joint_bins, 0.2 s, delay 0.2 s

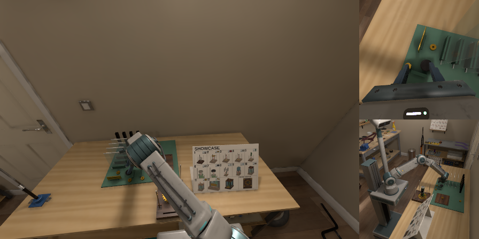R joints -46 61 -22 75 62 59 62, 535 445 83, -21 46 -86, 92 40 -1, 53. Torso joints 599. Base. Camera 12 143 810, 83 -7 -55, -9 -100 0

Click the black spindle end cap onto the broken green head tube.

128 130 128 126 129 127 129 122 128 128 128 128
